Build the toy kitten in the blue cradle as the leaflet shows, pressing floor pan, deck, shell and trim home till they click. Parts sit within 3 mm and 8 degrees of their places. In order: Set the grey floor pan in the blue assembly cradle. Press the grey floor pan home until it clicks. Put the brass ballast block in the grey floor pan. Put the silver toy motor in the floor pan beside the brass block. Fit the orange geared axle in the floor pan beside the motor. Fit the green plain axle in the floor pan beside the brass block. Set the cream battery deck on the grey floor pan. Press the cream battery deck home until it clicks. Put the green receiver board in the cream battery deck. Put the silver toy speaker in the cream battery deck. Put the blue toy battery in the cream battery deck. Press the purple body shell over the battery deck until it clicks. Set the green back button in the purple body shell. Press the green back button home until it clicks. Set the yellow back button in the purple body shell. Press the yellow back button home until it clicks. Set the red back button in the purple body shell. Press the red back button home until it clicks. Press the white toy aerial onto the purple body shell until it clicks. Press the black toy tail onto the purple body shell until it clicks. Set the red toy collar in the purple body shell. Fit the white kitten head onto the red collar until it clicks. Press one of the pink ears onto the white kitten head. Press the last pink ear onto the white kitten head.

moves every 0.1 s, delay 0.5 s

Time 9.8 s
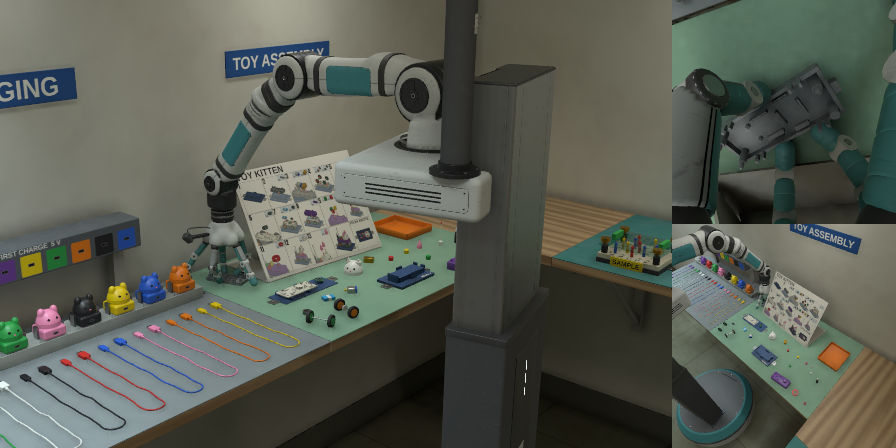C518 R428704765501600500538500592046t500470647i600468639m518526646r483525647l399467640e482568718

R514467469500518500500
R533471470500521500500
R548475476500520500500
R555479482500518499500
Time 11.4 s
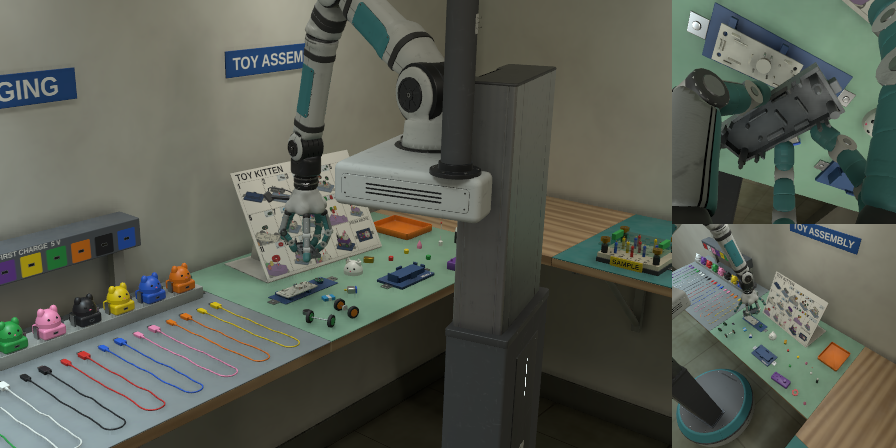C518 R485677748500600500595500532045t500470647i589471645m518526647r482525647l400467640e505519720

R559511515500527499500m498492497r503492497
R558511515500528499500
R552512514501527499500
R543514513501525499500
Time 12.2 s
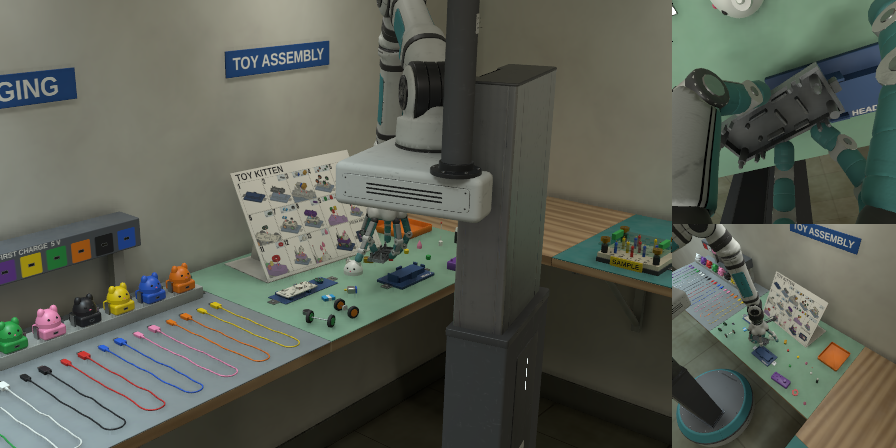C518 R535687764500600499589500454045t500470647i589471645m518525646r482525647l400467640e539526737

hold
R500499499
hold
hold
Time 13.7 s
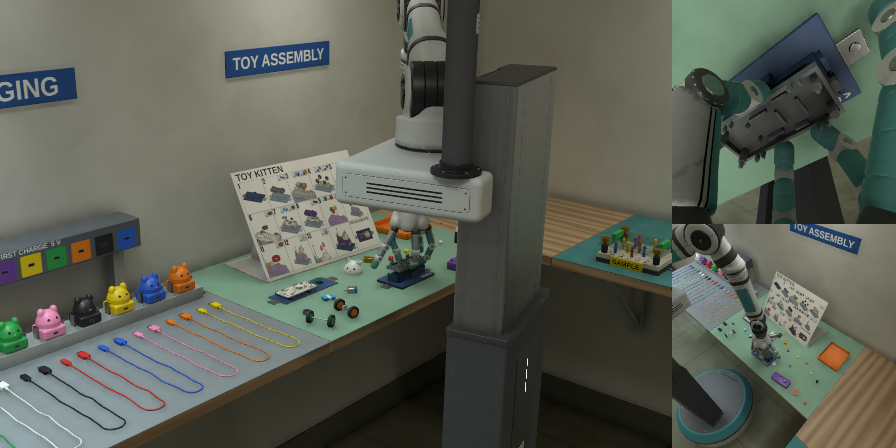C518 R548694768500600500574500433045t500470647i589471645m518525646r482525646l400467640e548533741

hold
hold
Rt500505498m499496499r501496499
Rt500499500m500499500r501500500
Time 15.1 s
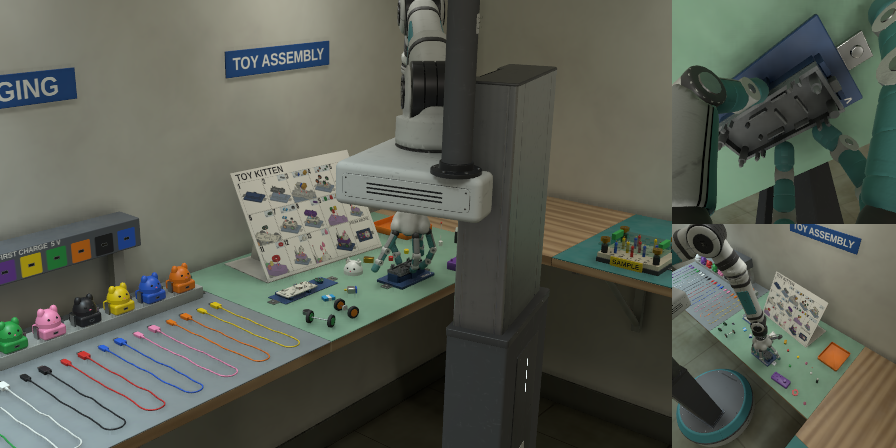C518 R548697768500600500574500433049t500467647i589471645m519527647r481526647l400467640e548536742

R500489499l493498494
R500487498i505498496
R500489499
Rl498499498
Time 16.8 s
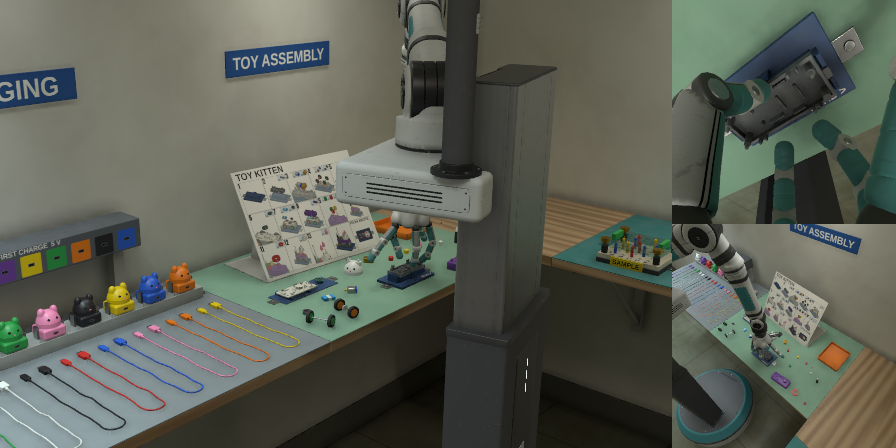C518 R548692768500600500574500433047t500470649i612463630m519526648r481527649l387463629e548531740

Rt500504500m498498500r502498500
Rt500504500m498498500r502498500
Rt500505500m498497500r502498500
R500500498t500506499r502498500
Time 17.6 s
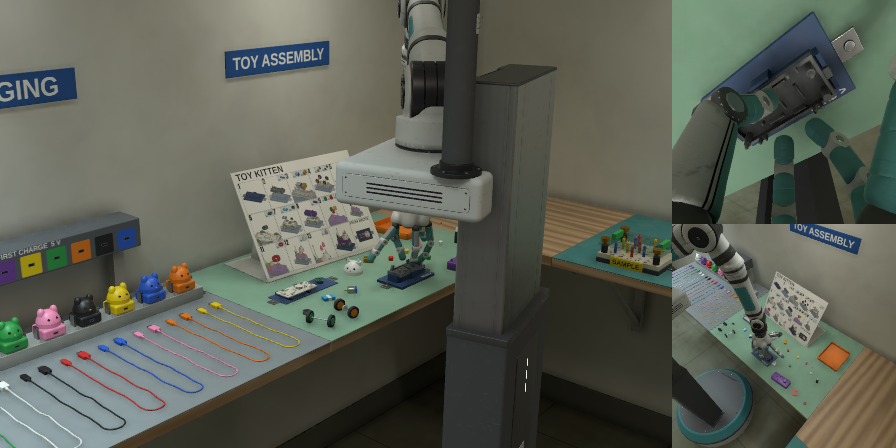C518 R548692768500600500574500433033t500480650i612463630m515522649r485521649l387463629e548531740

R498502497m498498500r502497500
R498502497m498498500
Rm498497500r502497500
R499501499
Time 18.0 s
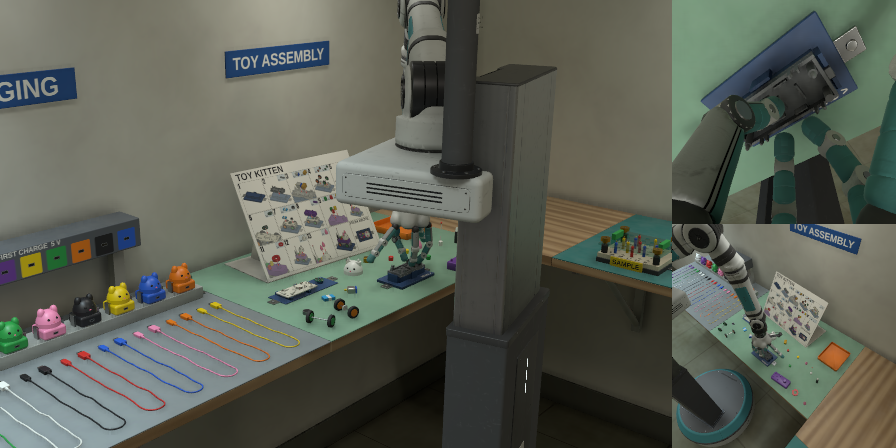C518 R548693768500600500574500433023t500488648i612463630m514518649r487519649l387463629e548532740

R499501499m498497500r502497500
R499501498m498497500
R500503499m498497499r502496499
R500506499m497496498r503496498
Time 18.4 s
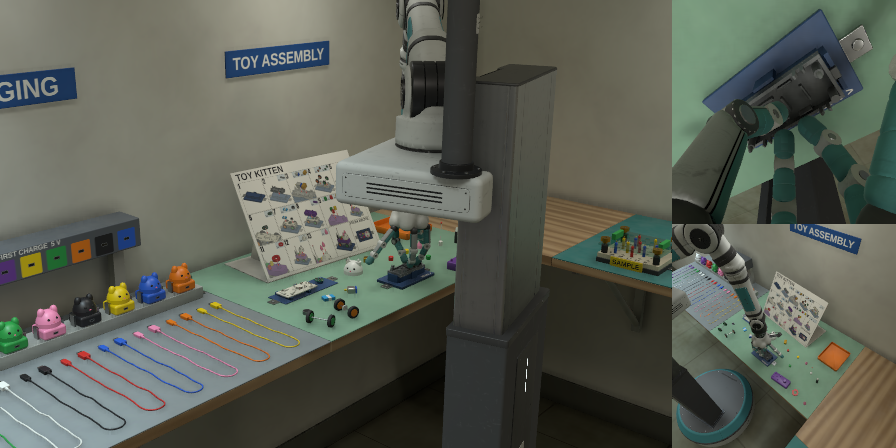C518 R547694767500600500574500433016t500492647i612463630m511516649r489516649l387463629e547533740

R500507499m497496498r503496498
R500510500501499499500m497496498
R500512502m497496498
R499514503501500500500
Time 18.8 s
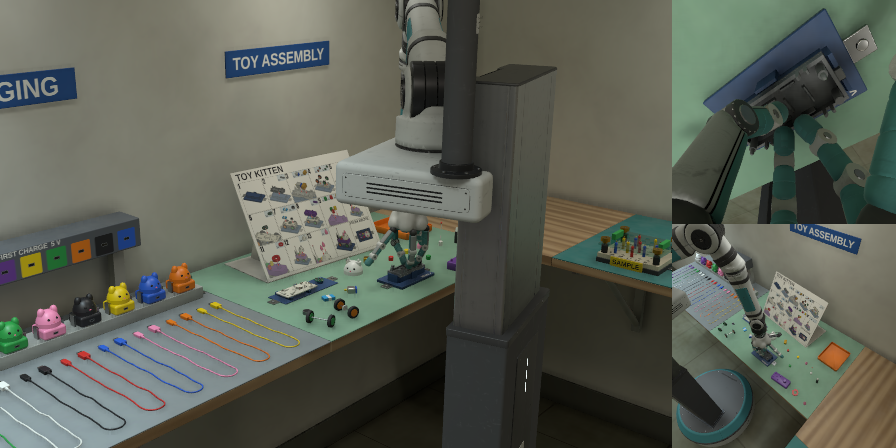C518 R547694767500600500574500433011t500492647i612463630m509513650r491513650l387463629e547533741

Rr500501502
hold
R498507505m498500500
R498502505r500501502
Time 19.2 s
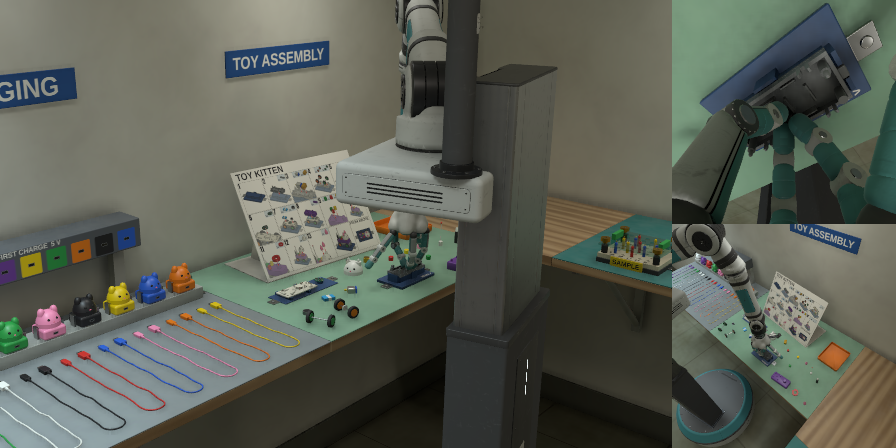C518 R547696766500600499574499433005t500492647i612463630m507509648r493509647l387463629e547535741

R499495504r500500501
R499488502
R500484500
R500485499
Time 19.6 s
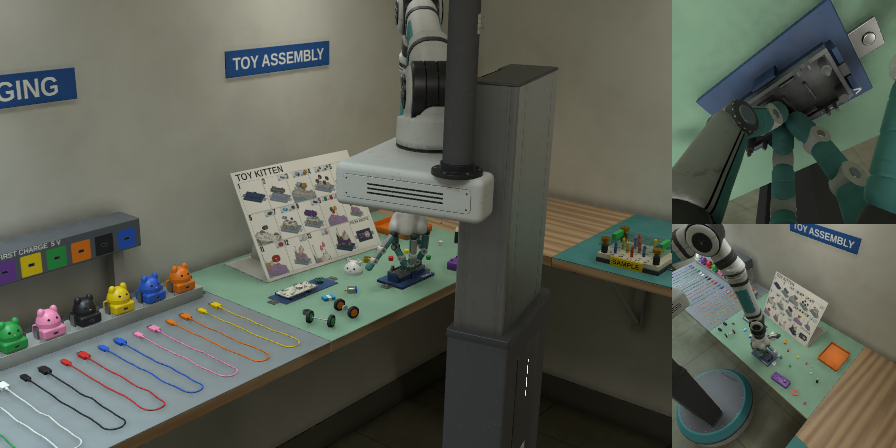C518 R547697766501600499574498433002t500492647i612463630m507506647r494507645l387463629e547536742

R501491498
hold
R500499499
hold
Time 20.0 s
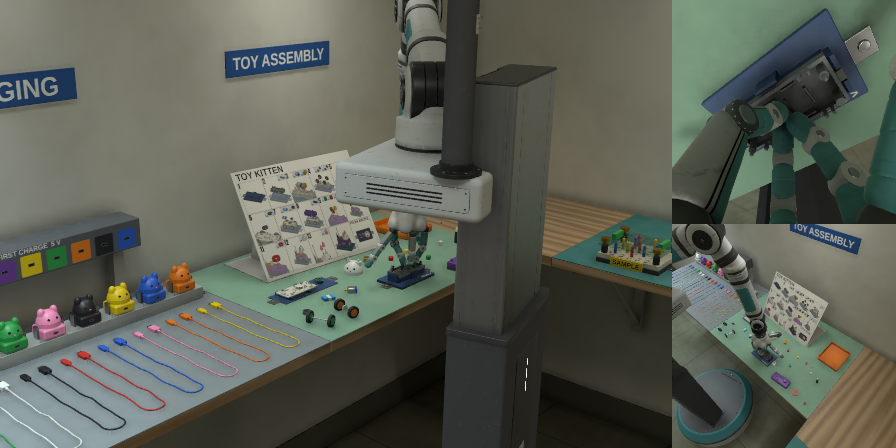C518 R547694767501600499574499433004t500492647i612463630m506507647r492509647l387463629e547533741

R500498499t500498499m500501499r502500499
R499494500500498500500t500495499m502504499r500502499
R497490503500493500500t500492500m504507500r498505500
R492491510500482500500t500490501m505509500r496507500
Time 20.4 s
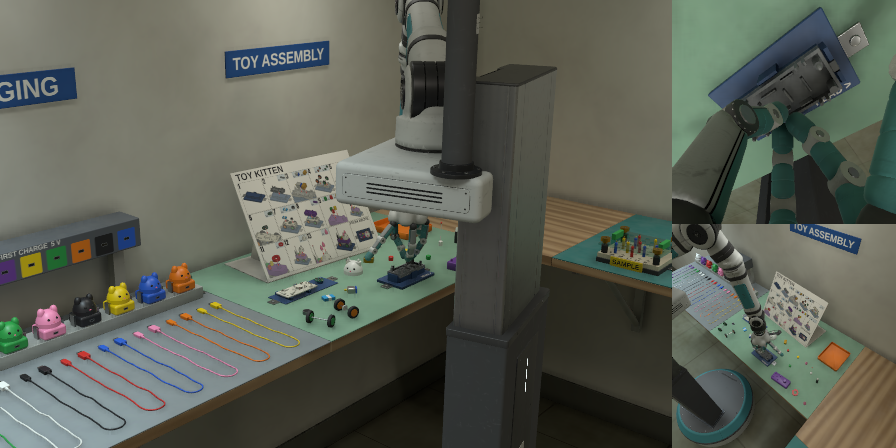C518 R547690767500600500574500433004t500492647i612463630m506507647r492509647l387463629e547530739

R488495516500471500500r496506500
R488498518500466500500t500496500
R488498519500464501500
R488497519500464501500
R488497518500464500500
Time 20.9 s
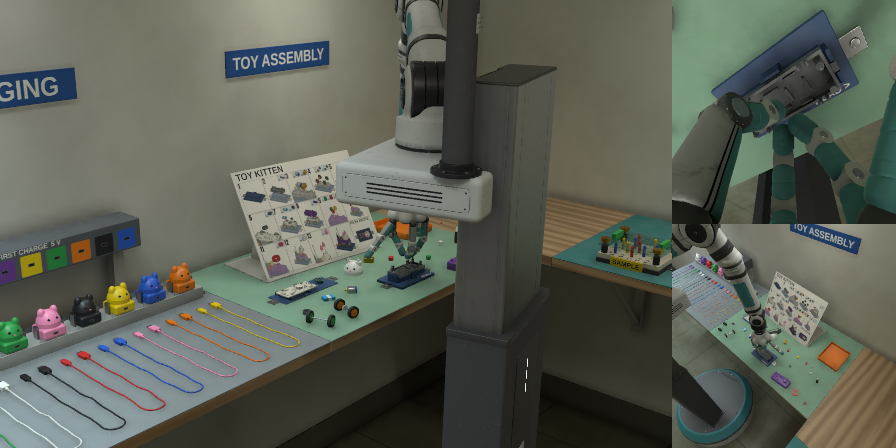C518 R546688768500600500577500437009t500487646i612463630m508509646r492510647l387463629e546528738

R486498517500464500500
R485498517500464501500
R485499517501464501500
R486501517501464501500
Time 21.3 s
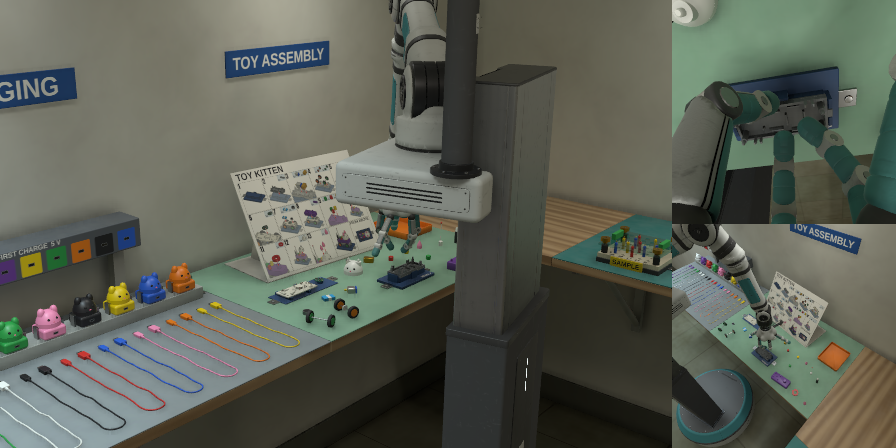C518 R541687776500600500598500480024t500480647i612463630m512516646r489516647l387463629e543529739

R486503516501464502500
R486504517501464503500
R487506516502464503500
R488507516502465503500
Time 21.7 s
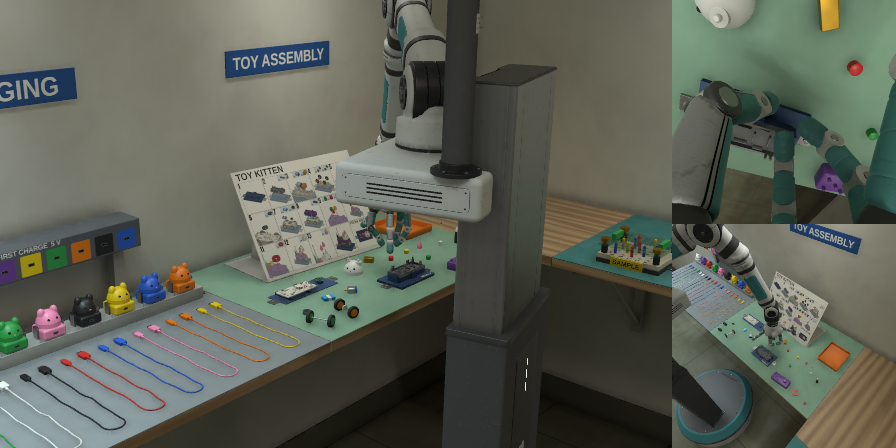C518 R535686784500600499594500533024t500480647i612463630m512516647r488516647l387463629e540532740

R489511513502467504500
R492515510503471504500
R496516505502482503500
R499513501501493501500
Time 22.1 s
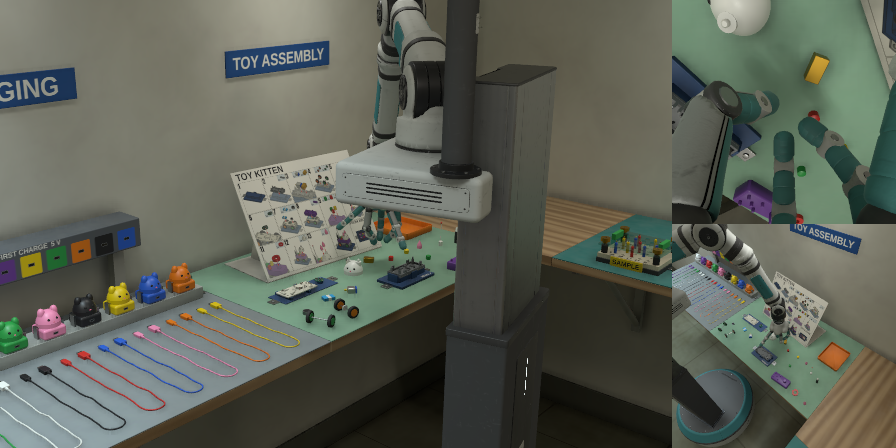C518 R529688792498600500563502577024t500480647i612463630m512516647r488516647l387463629e537537741

R500507499501498500500
hold
hold
R500493499500497500500t500498500m501501500r499502500
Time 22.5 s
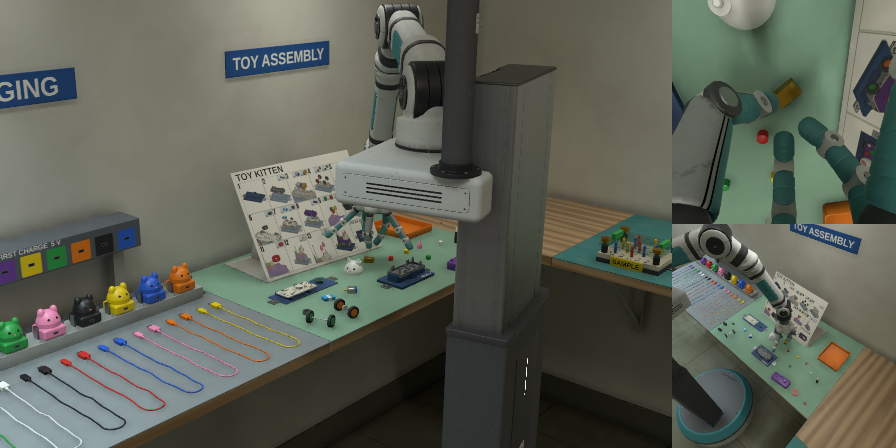C518 R524693799492600501519501598024t500480647i612463630m512516647r488516647l387463629e536544744

R500488498501491498500t500495500m503504500r497504500
R498490498501479496500t500492500m505507500r495507500
R497495497501468495500t500490500m506508500r494508500
R498496497501462495500t500493500
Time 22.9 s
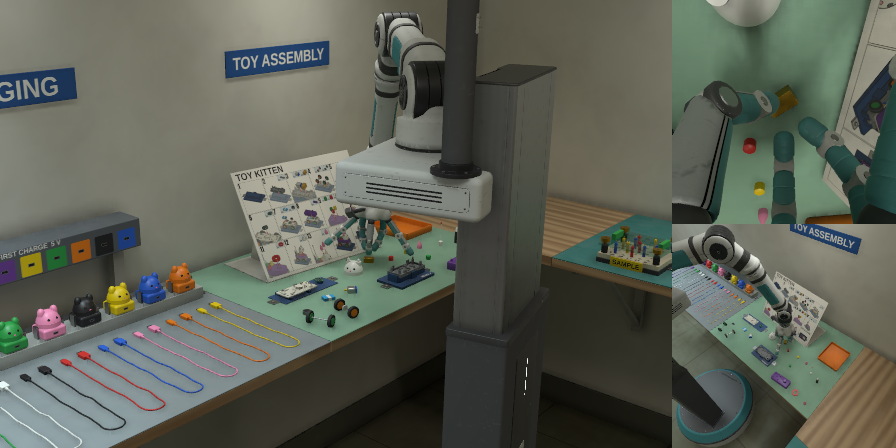C518 R524697799492600501512500599024t500480647i612463630m512516647r488516647l387463629e536548745

R499495497501461496500
R500496499500462498500
R500498500500462499500
R500500500500461500500
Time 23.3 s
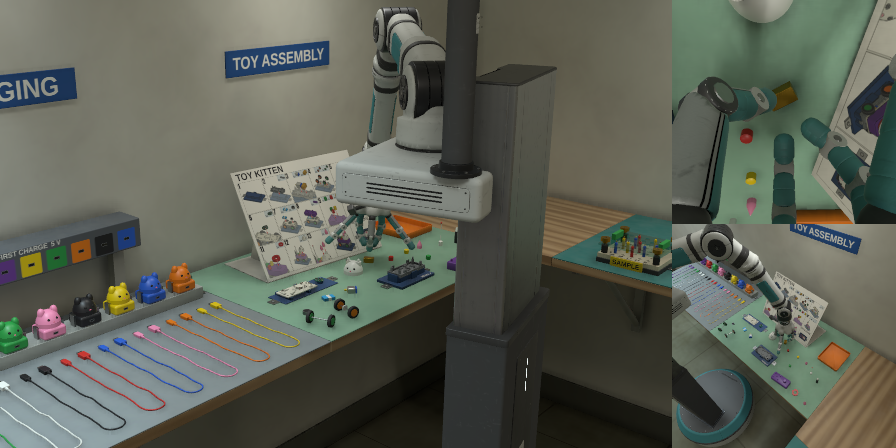C518 R523694799494600501496499600032t500475647i612463630m514519646r486519646l387463629e535545744

R500501499500461500500
R501501499500462500500
R501502499500465500500
R501507499500478500500
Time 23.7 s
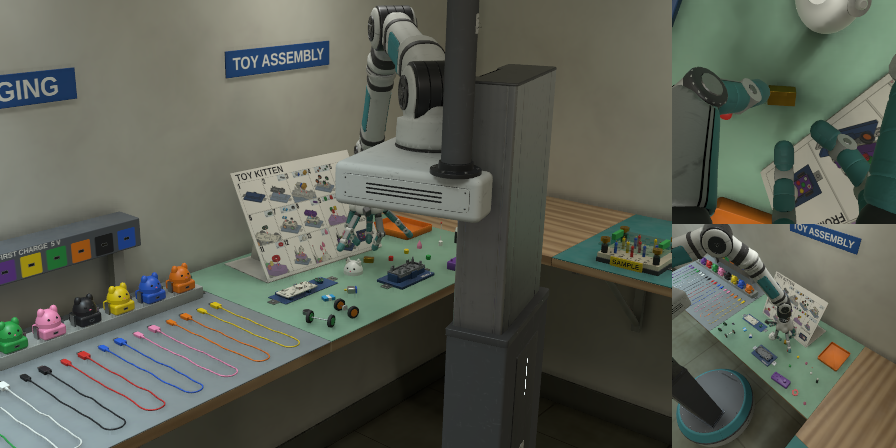C518 R523693798500600500443500582047t500469647i612463630m519525646r482525647l387463629e533545743

R501512499500491500500
R501508499
R501502499
hold
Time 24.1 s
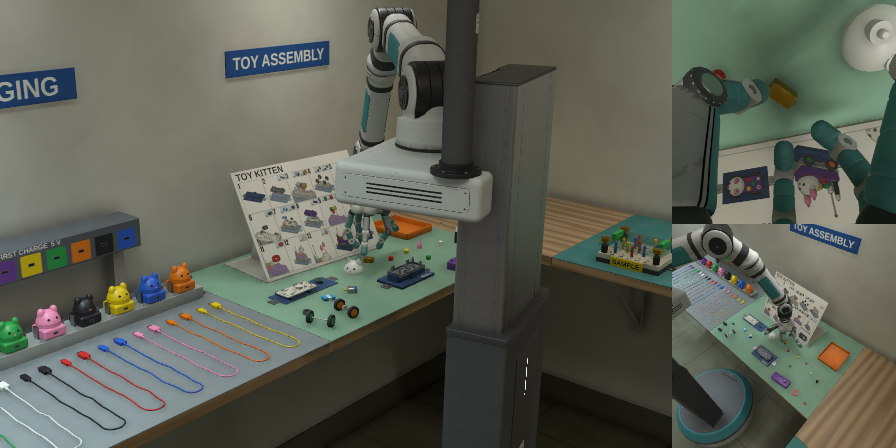C518 R523693799500600500407500537047t500469647i612463630m519525647r482525647l387463629e533545743

hold
R500504498t500504500m498498500r502497500
R500510498501500501500t500505500m497496500r503496500
R501513498t500505500r503496500
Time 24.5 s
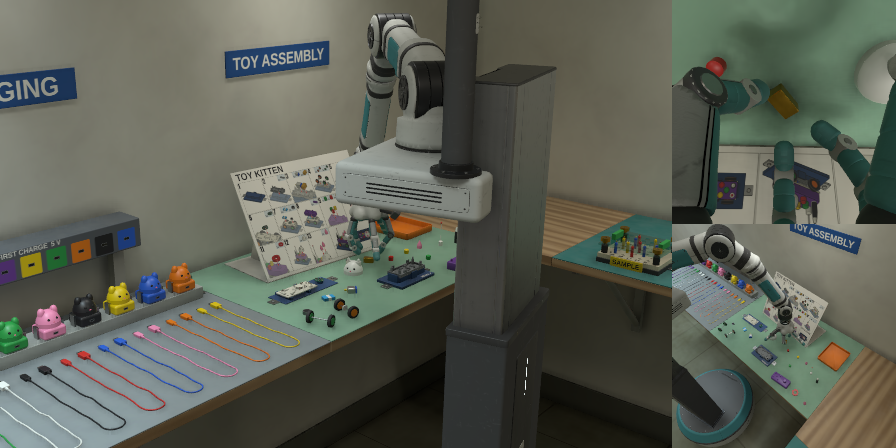C518 R523697799500600499401500516047t500469647i612463630m519525647r482525647l387463629e533549744

R501512499t500505500m497496500r503496500
R501507499t500505500m497496500r503496500
R500501499t500505500m497496500r503496500
Rt500505500m497496500r503496500
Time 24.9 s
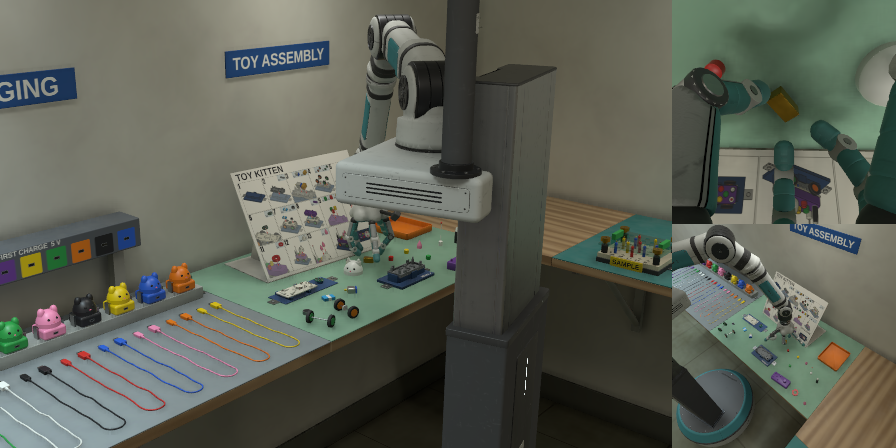C518 R523699799500600499401500517044t500470647i612463630m518524647r482524647l387463629e533550744

Rt500505500m497496500r503496500
Rt500500499m498498500r500499500
Rt500504498m497497498r503496498l501500501
R501498499t500509495i497501503m495494495r505493495l504501504
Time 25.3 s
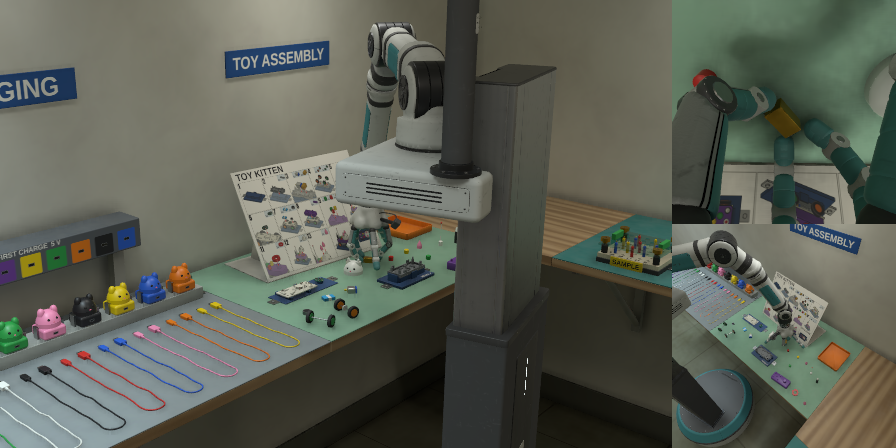C518 R523703799499600500401499517032t500477647i612463630m515520647r486520647l387463629e533554745

R500492499t500512494i494502506m494492494r507491494l506502505
R501485500500499500500i493503506m494493495l507502506
R507477506500494500500i493503506m495493496l506502505
R515473514500487500500i494502505r506493496l506502505
R525478526500478500500i494502505l506502505
R531490535500472499500
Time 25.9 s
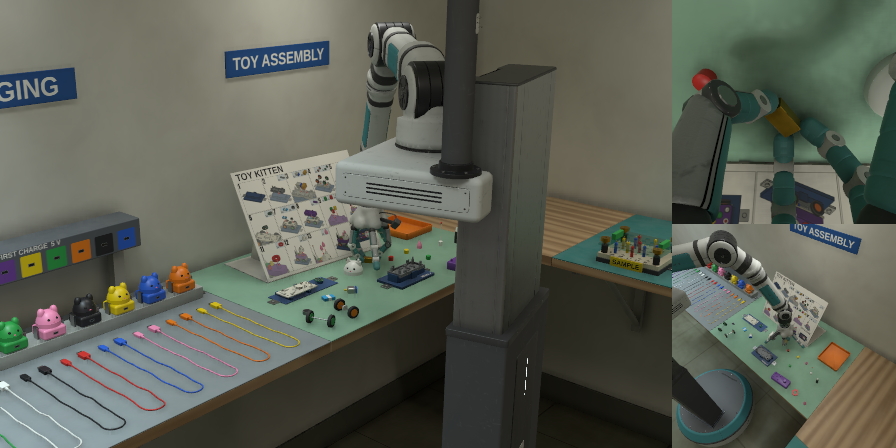C518 R523703799499600500401499517026t500479647i612463630m513517647r487517647l388463630e533554745

R526507533500473499500
R517519524500477500500
R508521511500487500500
R502516503501495500500
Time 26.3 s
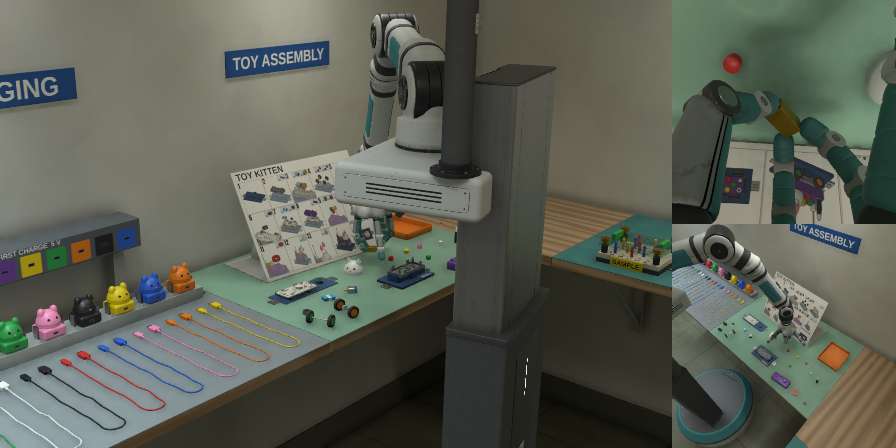C518 R526695802499600500400499507025t500480646i604466637m513517646r488517646l396466637e535548744

R500508499
hold
hold
hold
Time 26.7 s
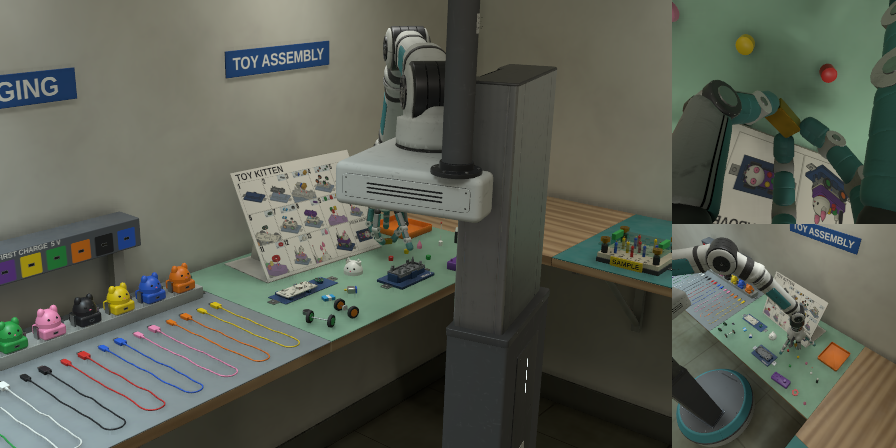C518 R537697815500600499405500469025t500480646i600468640m513517646r488517646l400467640e542558747

hold
R500502499500502500500
R501506499500503500500
R501505498
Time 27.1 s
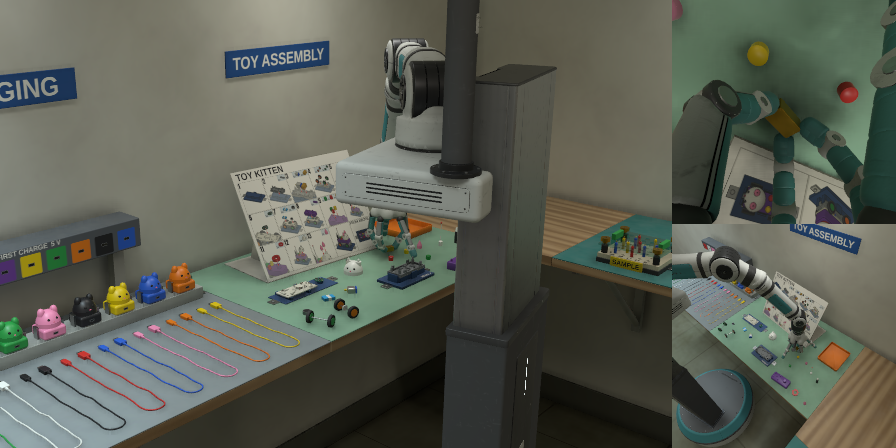C518 R538701816500600500407500464025t500480646i600468640m513517646r488517646l400467640e542563747

hold
Rm494494496r506492495
hold
Rt500508496m495495497r505494496
Rt500503499m499498499r502498499
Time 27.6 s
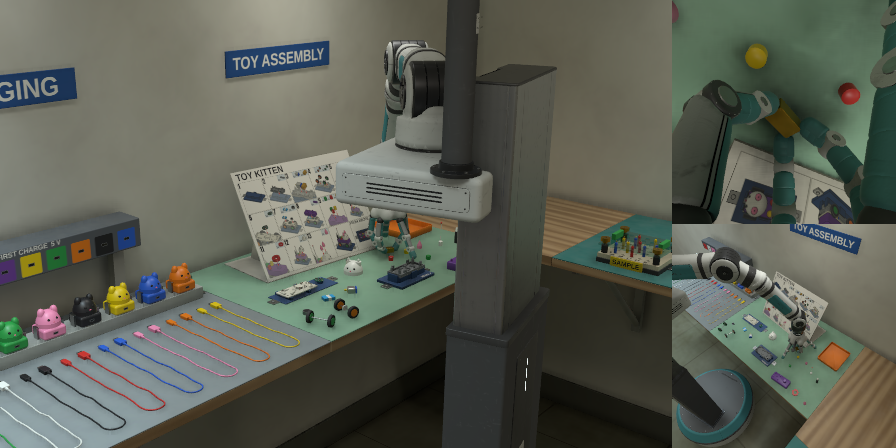C518 R538703816500600500406500467025t500480646i600468640m513517646r488517646l400467640e542565747

Rt500499500m501500500r500501500
hold
Rt500499500m500501500r499501500
Rm500501500
